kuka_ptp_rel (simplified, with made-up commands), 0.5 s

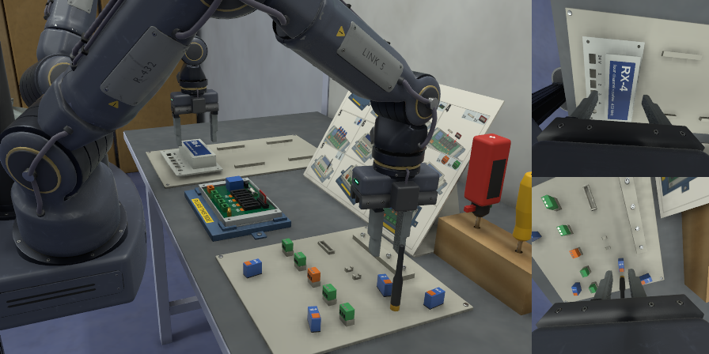R joints 32 36 25 91 -40 58 -67, 490 -339 79, -1 1 -100, 98 -20 -1, 28. L joints 22 21 4 117 -33 40 -83, 372 327 66, 0 0 -100, 100 1 0, 80. Torso joints 522. Base. Camera 82 -869 443, 35 86 -37, 93 -37 0

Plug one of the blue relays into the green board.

R: PTP_REL {A1 -0.22, A2 2.59, A3 -1.78, A4 0.34, A5 -1.93, A6 -3.13, A7 1.48}
